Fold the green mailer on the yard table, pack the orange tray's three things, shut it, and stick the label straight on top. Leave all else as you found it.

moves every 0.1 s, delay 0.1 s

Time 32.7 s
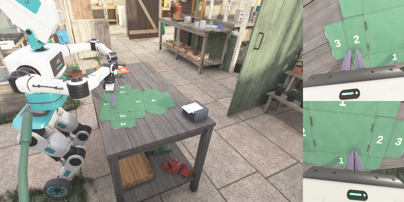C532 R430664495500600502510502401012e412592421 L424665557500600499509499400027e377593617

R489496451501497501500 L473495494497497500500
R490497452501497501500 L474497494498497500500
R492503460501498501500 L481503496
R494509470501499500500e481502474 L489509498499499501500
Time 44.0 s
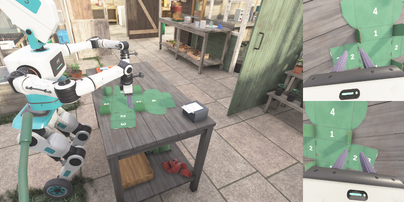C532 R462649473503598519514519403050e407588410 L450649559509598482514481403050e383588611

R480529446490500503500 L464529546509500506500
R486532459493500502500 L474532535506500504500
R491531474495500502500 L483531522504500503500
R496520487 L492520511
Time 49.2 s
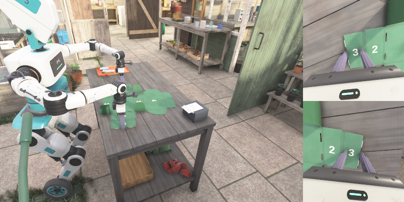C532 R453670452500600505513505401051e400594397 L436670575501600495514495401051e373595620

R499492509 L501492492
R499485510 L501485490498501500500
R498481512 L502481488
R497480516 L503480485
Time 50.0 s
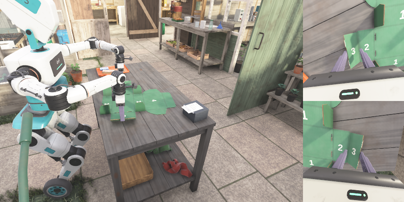C532 R452658458499600506514506401051e401590399 L437658569501600494514493401051e376590618

R503494480515500502500 L497494520485500498500
R503506477513500502500 L496506523487500498500
R503517484508500501500 L497517517492500498500
R503523488506500501500 L499523513494500499500
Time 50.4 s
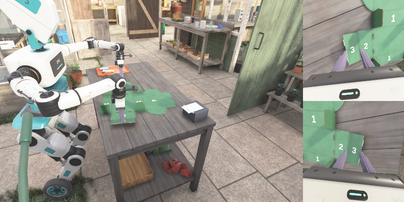C532 R453658452497597525513525404050e395594390 L436658575503597475513475404050e366594626

R502522488505500501500e493507492 L499522512495500499500e489508506
R501513492503500500500 L499513507497500500500e495501503
R500504497 L499504503499500500500e498501501
L500500500e500502500
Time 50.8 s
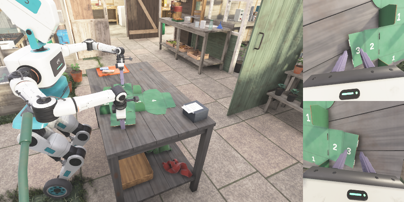C532 R454665448496595530513531406050e393596388 L436665579504595469513469406050e363596628

Le500500500
hold
R500500502501500500500 L500500498
R499502510504500501500 L501502490496500499500
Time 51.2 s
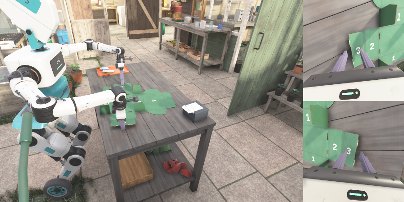C532 R453665448496595530513530406050e393596388 L436665579504595469513469406050e363597628

R497502517507500502500 L503502482493500499500
R497492519507500501500 L503492481493500499500
R497481519505500500500 L503481482495500499500
R497479520501500500500 L503479480499500500500
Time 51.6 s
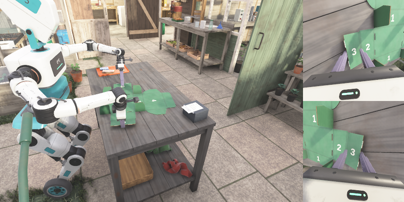C532 R453663455495592539512539409050e393596388 L436663572505592461513461409051e364597627

R497486519497500500463 L502485481503500501463
R498494512492500499500 L502494487508500501500
R499501506488500498500 L501502495512500501500
R500504503487500498500 L501505497513500502500
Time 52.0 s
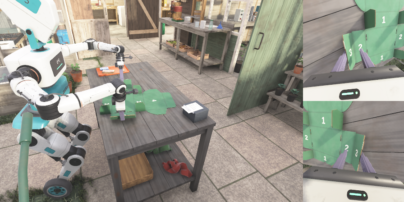C532 R452658461495594533513534407050e396594392 L437658566505594467513466407051e368595625

R500506502487500498500 L501505497513500502500
R500508502487500498500 L501508497513500502500
R500510503487500498500 L500510497514500502500e518492483
R499512503486500498500e513493522 L500511497514500502500
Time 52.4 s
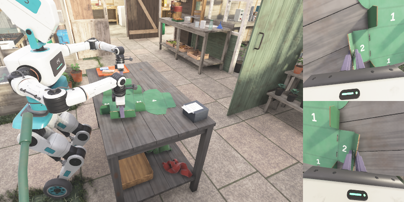C532 R452660462498599514513514402014e401591398 L437660565502599486514486402014e375592619

R499512503486500498500e512493522 L501511497514500502500
R500509503486500498500 L501510498514500502500
R500510502486500498500 L501509498514500502500
R500509502486500498500 L500509498513500502500
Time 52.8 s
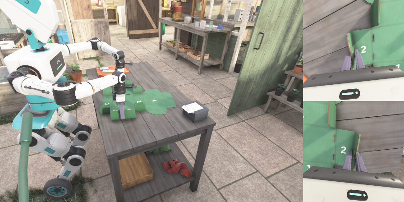C532 R451665464501600490513490401014e408589411 L438665564499600510514510401014e385589608

R499508503487500498500 L500508498513500502500
R500505502490500498500 L501505498511500502500
R500500501493500499500 L501500498507500501500
R499489503499500500500 L501488496501500500500
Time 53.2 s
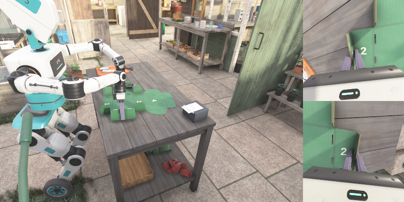C532 R451668464503597474513474404013e411589418 L438668563496597526513526404014e390589600

R499477507505499501521 L501477494496500499521
R498470516508500501500 L502471484491501499500
R496470528510500501536 L504470473489501499536
R494475538512500502500 L505475463488500498500
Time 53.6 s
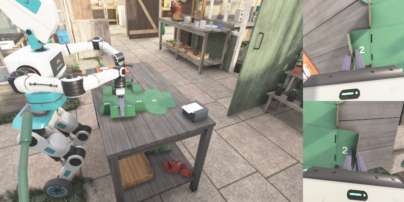C532 R451659467503598478513478403015e410585418 L438659560497598522513522403015e390586600

R494482539512500502500 L506481460489500498500
R496489526508500501500 L504489473492500499500
R499496511505500501514 L502496489495500499515
R502499489504500501500 L498500514496500500500
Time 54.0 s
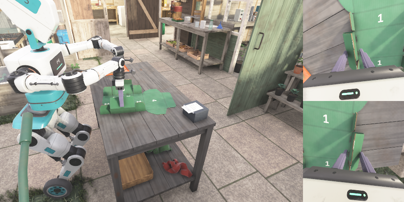C532 R449650481501600492513492401050e411583421 L440650546499600508514508401050e391584597

R505496470504500500500 L495496534496500500493
R506488460504500500500 L494483541496500499500
R507479461503500501485 L493471536497500499483
R511470481502500500500 L484470514499500497500
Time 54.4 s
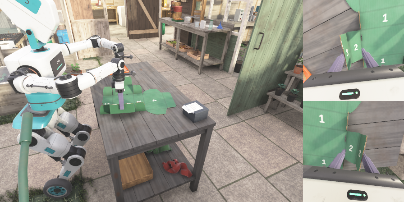C532 R450648471501600498513498401064e407584410 L439647557500600502514502401065e384584608

R517468505501500499473 L475476489500500493473
R528484525500500498500 L465492474502500490500
R538504535500500497500 L459507466502500488496
R543515539500500497497 L456513463502500487500e498495501
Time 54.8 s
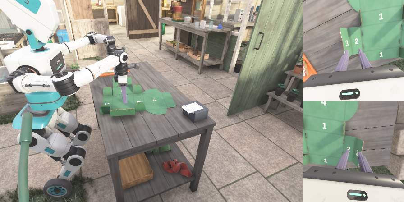C532 R458637471502600501514501401037e408580414 L428638556511599502513500401038e377580615

R541516537500500496500 L457514465502500488500
R531522527 L470520474501500491500
R520527516500500497500 L485526485500500495500
R510519507 L495518493
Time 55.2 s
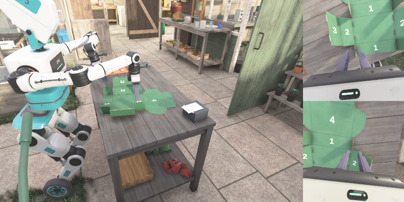C532 R475644485505600501514500401034e414583437 L411644542529596504514501401034e379579613

R503507502 L499506497
L499501499500500500500
L500500500
hold
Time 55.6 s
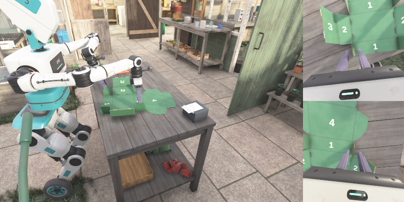C532 R477649487507600501514500401034e414586439 L409649540531595504514500401034e381581612

hold
hold
R501508501 L503508501
R502516502 L506516502
